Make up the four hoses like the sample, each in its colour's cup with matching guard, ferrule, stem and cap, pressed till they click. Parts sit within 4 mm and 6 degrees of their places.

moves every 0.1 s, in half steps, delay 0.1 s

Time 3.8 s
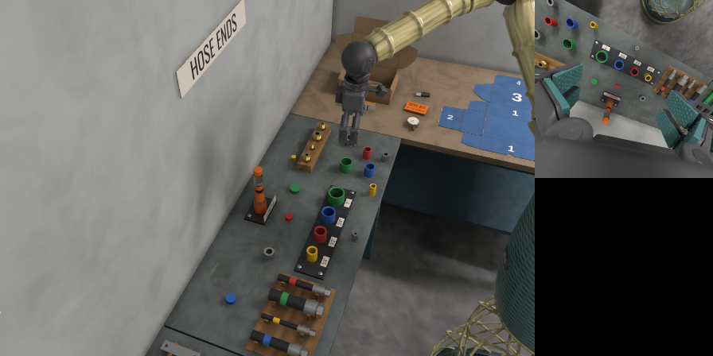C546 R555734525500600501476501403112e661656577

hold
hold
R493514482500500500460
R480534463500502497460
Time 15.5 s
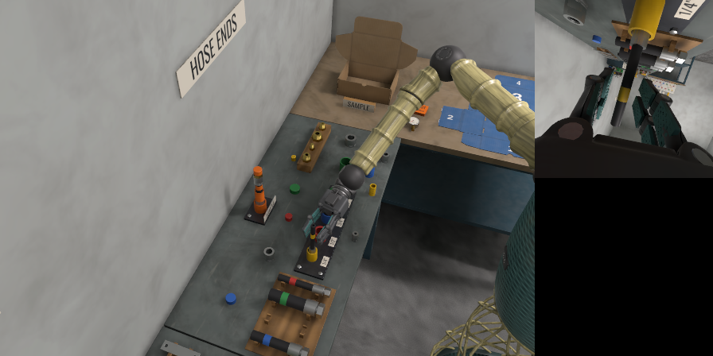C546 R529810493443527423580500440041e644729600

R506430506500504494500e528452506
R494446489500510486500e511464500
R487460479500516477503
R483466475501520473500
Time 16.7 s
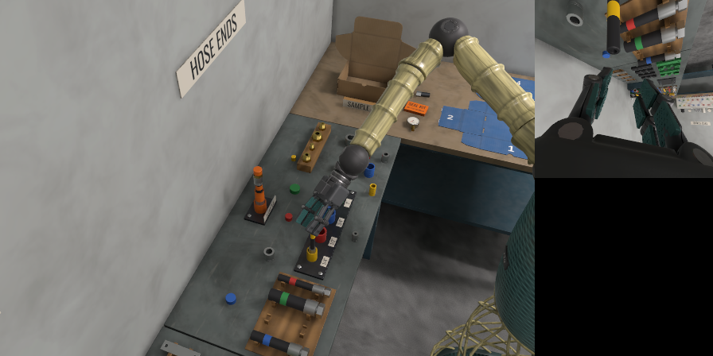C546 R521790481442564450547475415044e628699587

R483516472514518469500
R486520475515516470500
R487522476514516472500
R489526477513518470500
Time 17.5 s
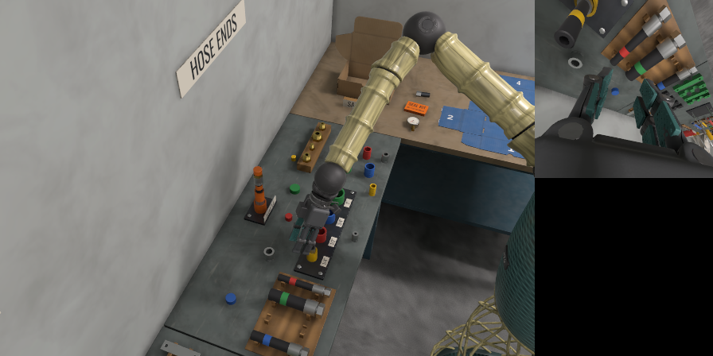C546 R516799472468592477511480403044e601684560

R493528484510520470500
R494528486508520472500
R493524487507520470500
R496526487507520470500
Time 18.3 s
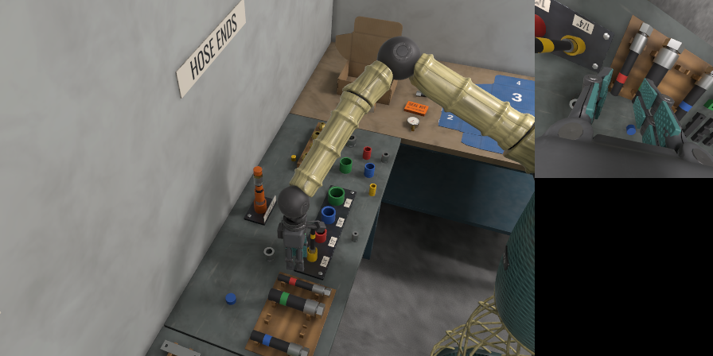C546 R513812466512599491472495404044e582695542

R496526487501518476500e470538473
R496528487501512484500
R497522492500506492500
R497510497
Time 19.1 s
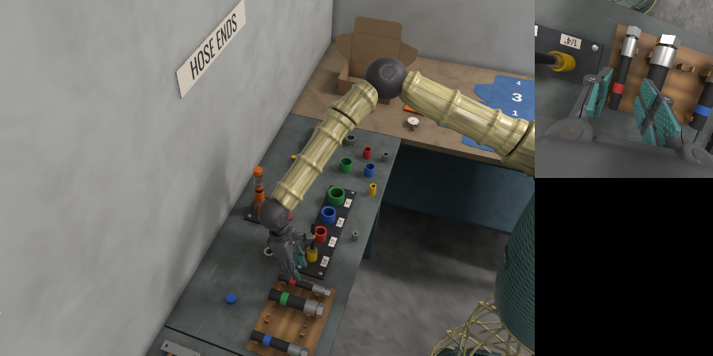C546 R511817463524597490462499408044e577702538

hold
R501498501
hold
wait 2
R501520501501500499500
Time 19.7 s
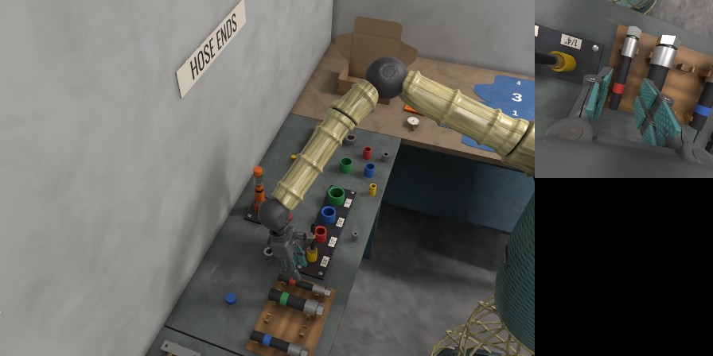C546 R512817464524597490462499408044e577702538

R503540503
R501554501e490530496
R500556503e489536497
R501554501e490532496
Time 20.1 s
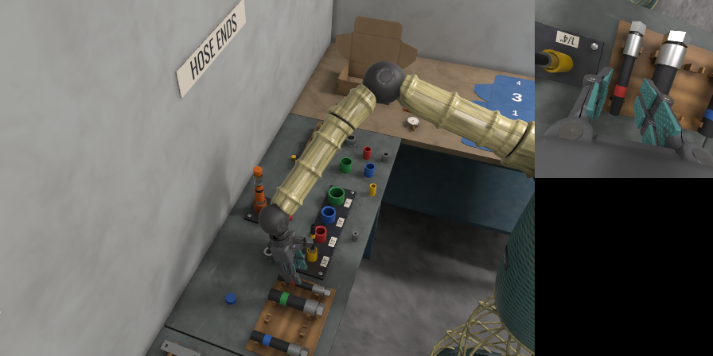C546 R512826464524596490462500408044e575708537

R500546500e492526494
R501536499e493522496
R501526499e494518497
R500516500
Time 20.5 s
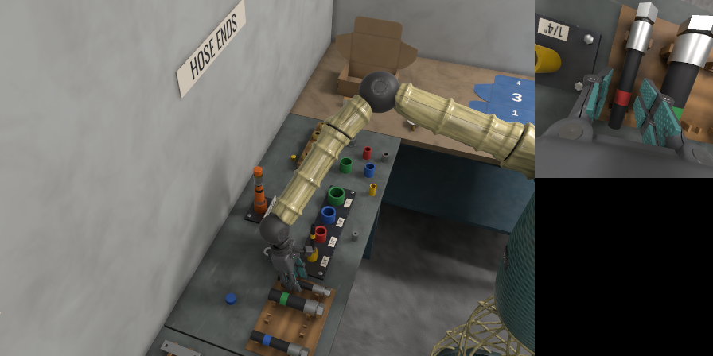C546 R512835464525596490462500407044e573713535

R500508500
R500502500
R500500500501500501460
R500500500501500501460
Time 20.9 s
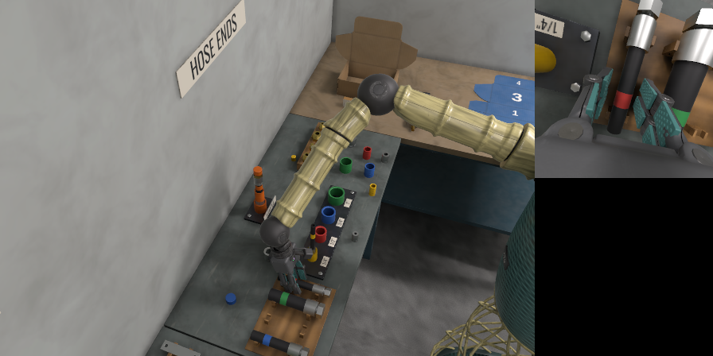C546 R512837464524597490462500408044e573714535

R501500499500500500462
hold
R501496501
R501476501
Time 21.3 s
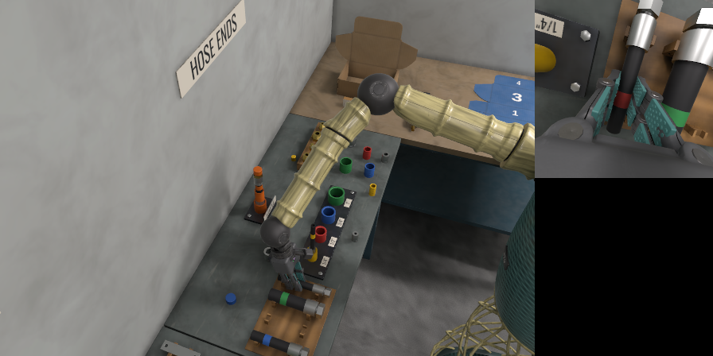C546 R512837464524597490462500407021e573714535

R501454501499498501500
R501440501496494510500e523462525
R500438503492488517500e531462540
R501440507489484523500e540462551
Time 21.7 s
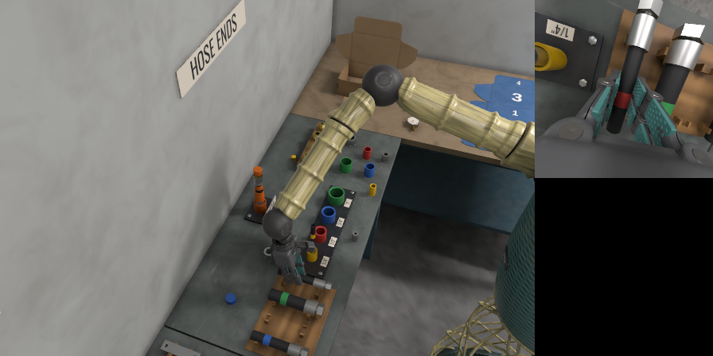C546 R512826465517598489467495406021e577706540

R504440513486482525500
R509442514486482525500
R509440517487482527500
R509442517489482528500e557474562
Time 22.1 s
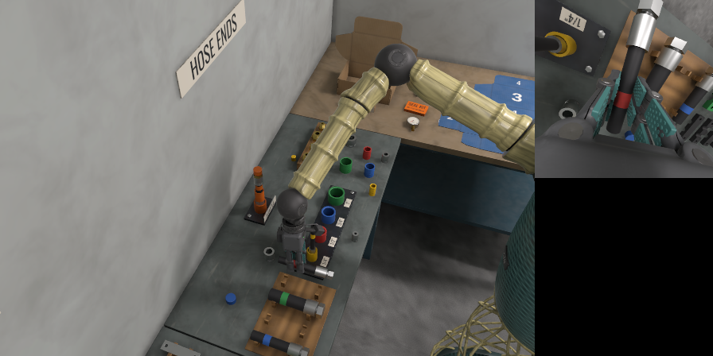C546 R514812468497598479485479403021e588697552

R510440518489482528500
R510438521487482527500
R510436521489482528500
R511440520489482528500e565492559
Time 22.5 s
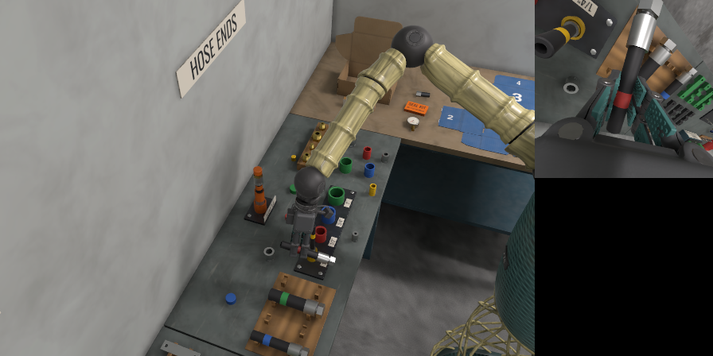C546 R515801472482594471501471404021e601693565

R510436521490482530500e569498561
R510436524490484530500e569502558
R511434525490484530500e572506558
R514434525492484528500e574510556
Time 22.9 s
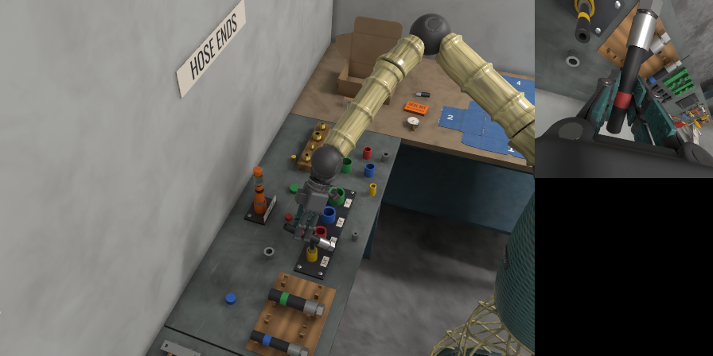C546 R518787477465585461521467408021e617692578

R516434530493484530500e578514555
R518436532494484531500e581520555
R520440537492486531500
R524454547492486531500
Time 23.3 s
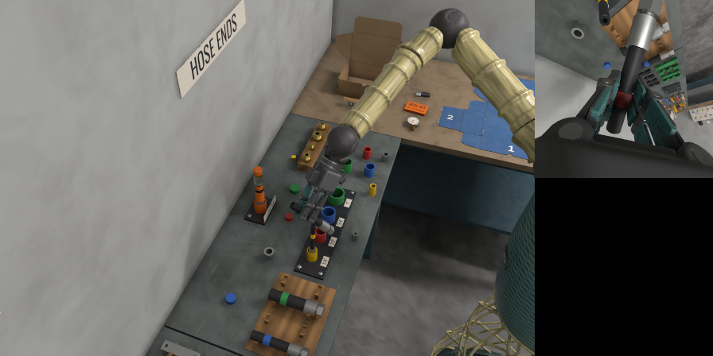C546 R522773484452574452539469413021e635696590

R530474555493486533500
R530504558494486534500
R530532555496488533500
R526550551494488531500e575588538
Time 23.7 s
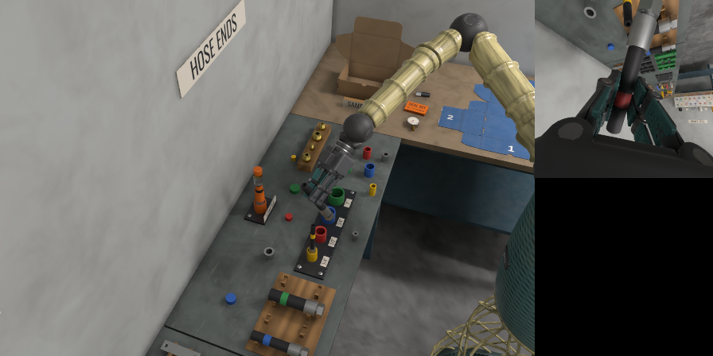C546 R528773497441558444554478419021e654710601

R524554544494488531500e569592532
R518544532496492527500e552570521
R513534521499496518500e535550513
R510528516499496516500e528544508
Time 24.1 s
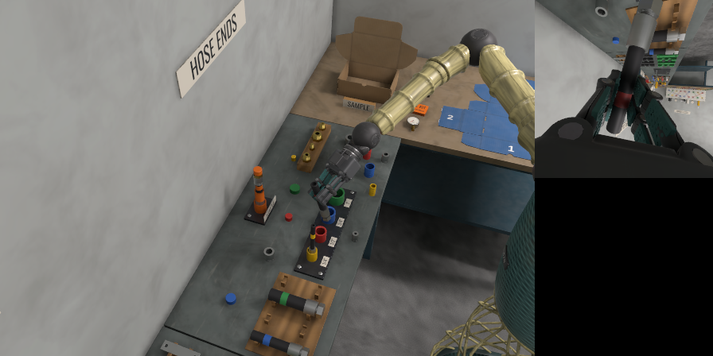C546 R532783504435544438563487424021e665725605

R509526514497496514500
R509524517499496513500
R507524513500498511500
R506520508500498511500
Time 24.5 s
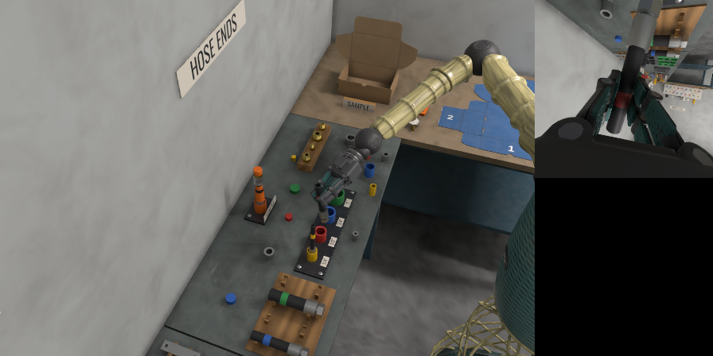C546 R534789508432537436566492425021e671736607

R504518504499498510500
R506518506499498510500
R504520507499498510500e520546500
R504520507499498510500e517546497
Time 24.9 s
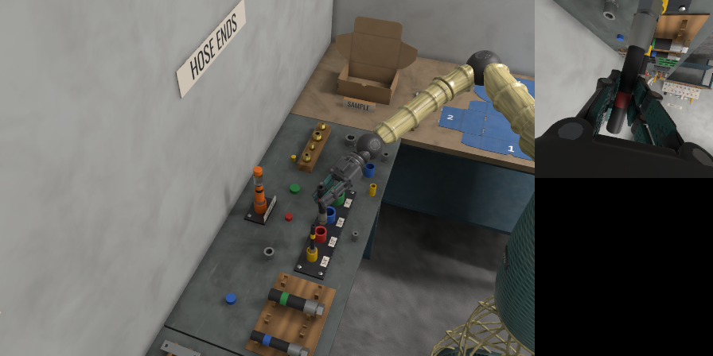C546 R535793509431531435568496427021e675747607

R503524506499498510500e517546497
R504534504499498510500e511546494
R504534501
R500520500500500503500
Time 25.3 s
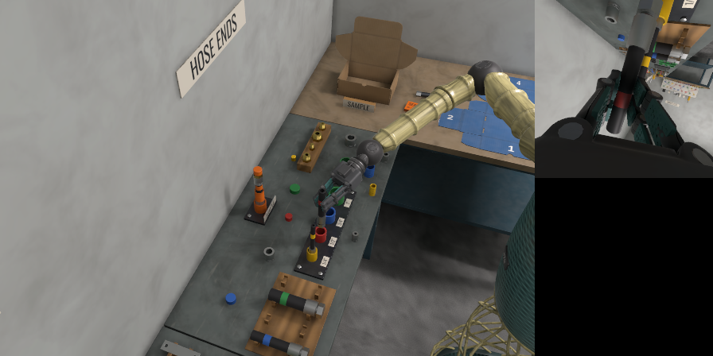C546 R535800510430526433569500427021e678755606

R499506499
hold
R501498499
R501502499
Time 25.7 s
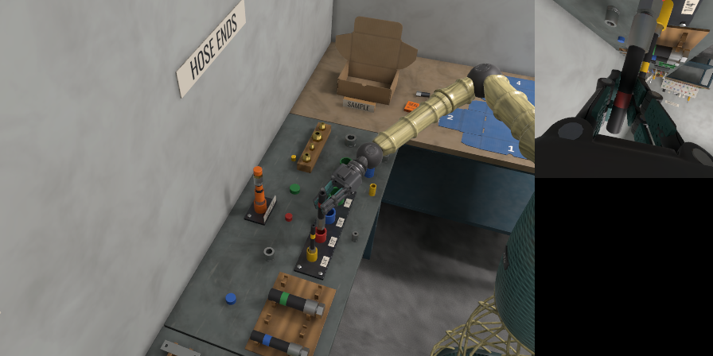C546 R535801511430526434569500427021e678756606

R501510496
R500516494
R500520494
R500522497
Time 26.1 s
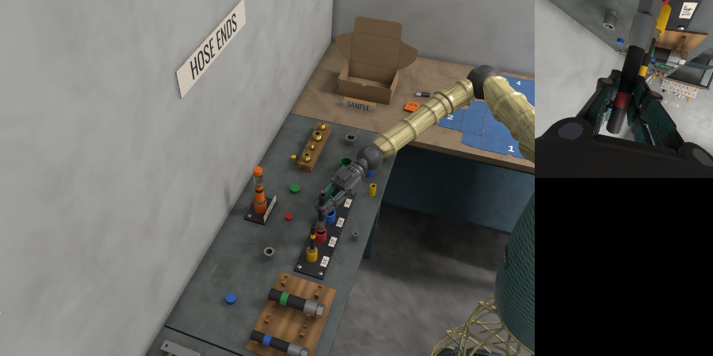C546 R535804510430526434569500427021e678759605

R500526500
R500530500
R501534499
R501534499
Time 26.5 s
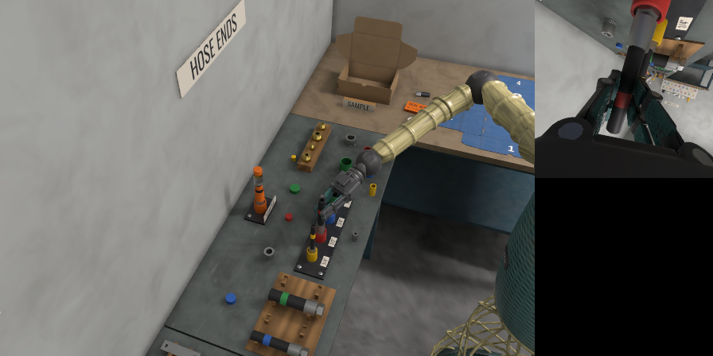C546 R535810510430526434569500427021e678764604

R501526499
R501518499
hold
hold
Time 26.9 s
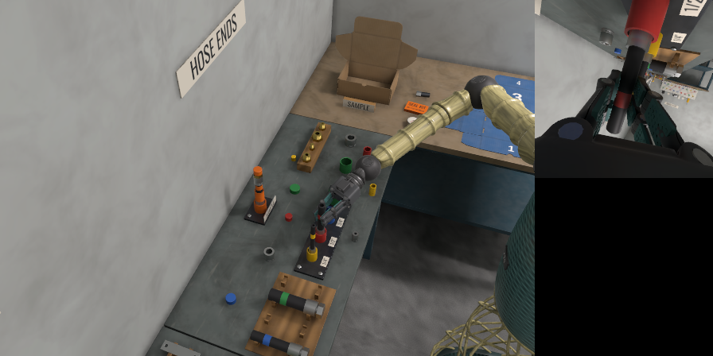C546 R535815510430526434569500427021e678767604

hold
R500500500500500500526
hold
hold
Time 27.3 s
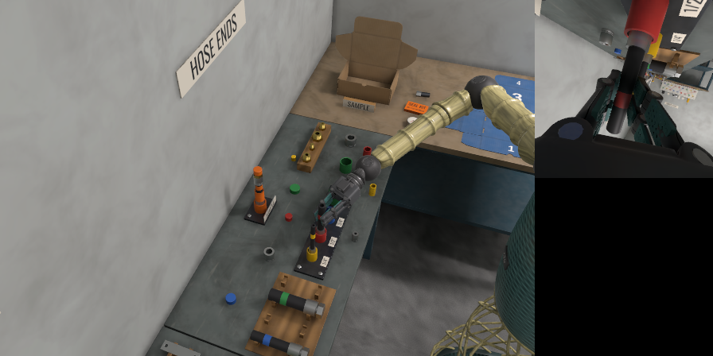C546 R535815510430526434569500427037e678767604

hold
R501498499
R510482507
R520460517
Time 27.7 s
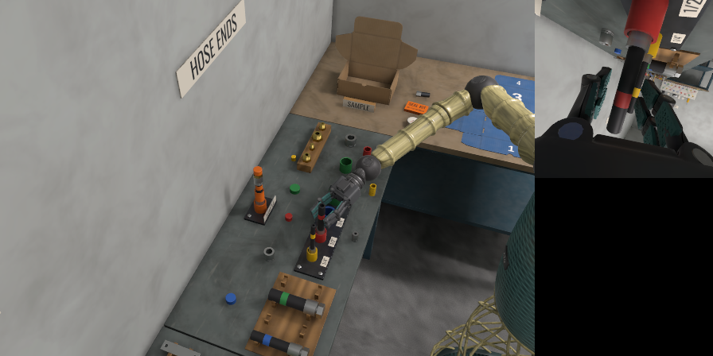C546 R536813511430526434569500427047e679766604

R526436523
R527422524500500500503
R516428507499496493500
R500442492494490486500e489460506
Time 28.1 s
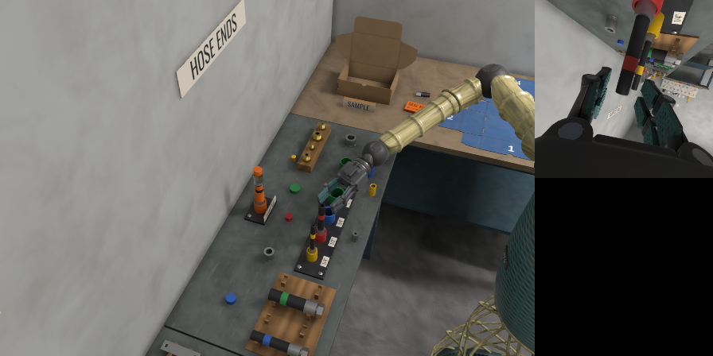C546 R541798514432527432570497429050e685754606

R490450479491486480500e472472503
R484456468493486476500e455476500
R479460453493486473500
R473468442494486469500
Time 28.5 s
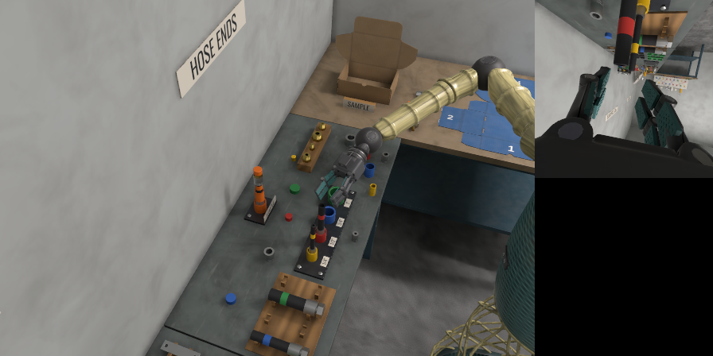C546 R538789508443534425574482436050e676749607

R469474435494486466500
R469480432496488465500
R469486432500490463500e400474479
R469492429503492463500e398470475
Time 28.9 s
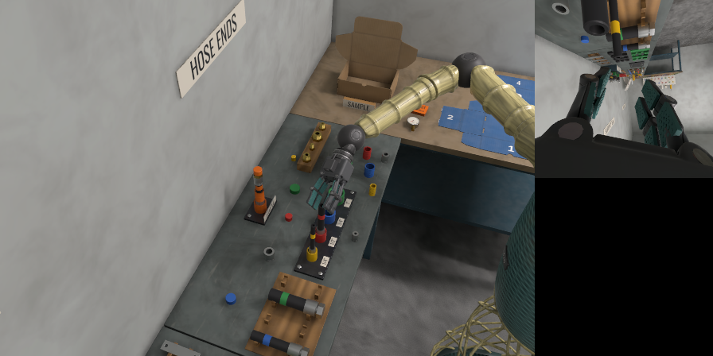C546 R531785494461544420572461443050e656743604

R469496429503494463500e400466471
R467496431506496463500e401462466
R469496432508498463500
R469500432510500465500
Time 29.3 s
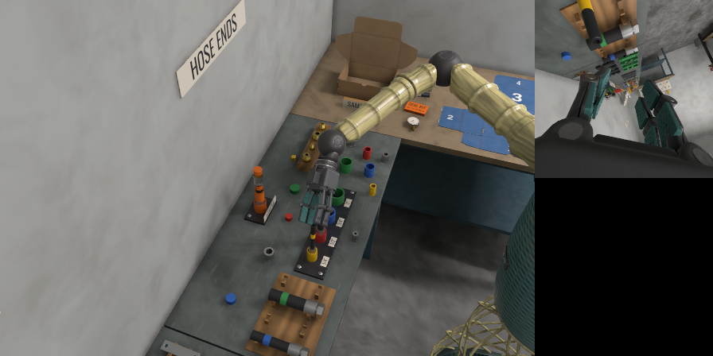C546 R525784480477556420561444443050e634735596

R467504434511502466500
R469506435513502465500e407460444
R470508436514504466500e412462441
R470512436515506467500e414454434
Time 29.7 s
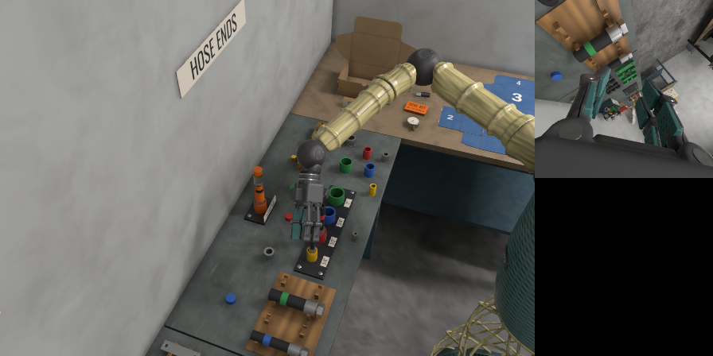C546 R518786466492567426543436437050e613726584

R472514438520508469500e418452429
R472516438521510470500e419456422
R472518438521510470500e422462420
R472520441523512472500
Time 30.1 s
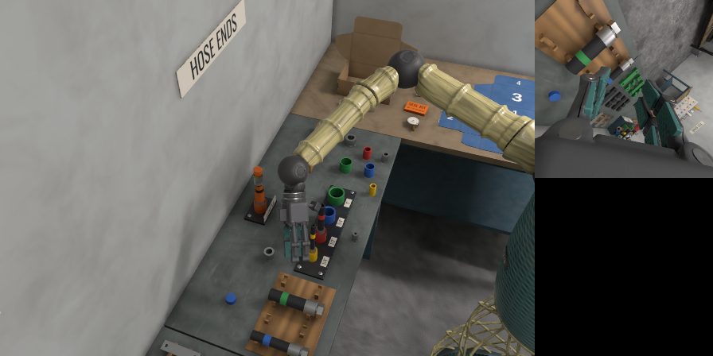C546 R511789453505577437523438425050e595717568

R473524442523514474500
R474528443524514476500
R476528445525516477500
R474530446527516479500e445476403
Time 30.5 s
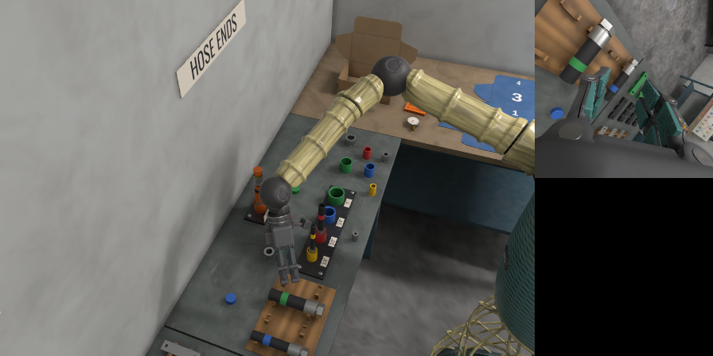C546 R505795441514586450503449414050e581709547

R474532446527518482500e447482400
R477536449528518483500e452486398
R477536452528520486500
R477538452530520487500
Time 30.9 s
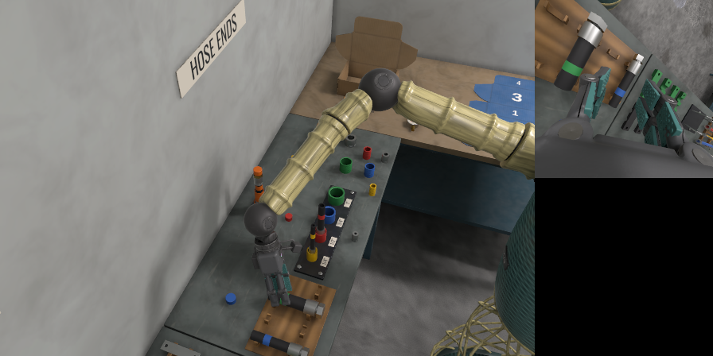C546 R500803430521592466485469406050e570706526

R477540452530520490500
R479542453530522493500
R480544458530522493500
R482540462524518496500e477518410
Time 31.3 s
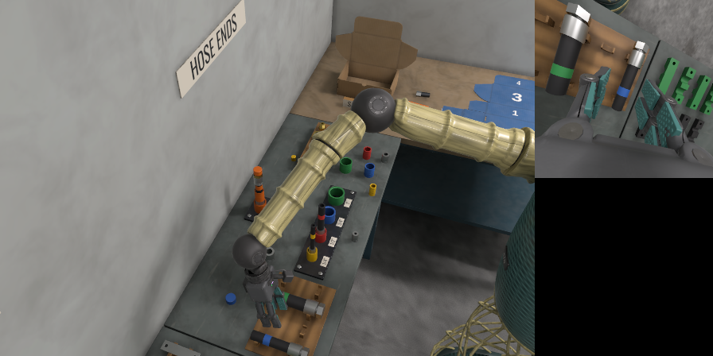C546 R495812420524596483468492406050e563706502

R483536466518512499500e483524429
R489526477511506500500
R496510490
hold
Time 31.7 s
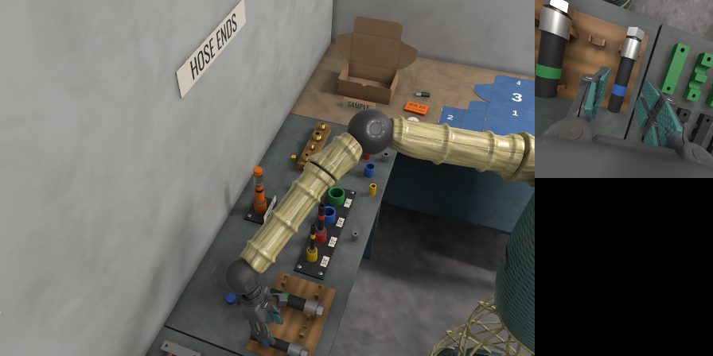C546 R492817415524597491463501407050e561710491

hold
R501504501
R500520500
R500538503
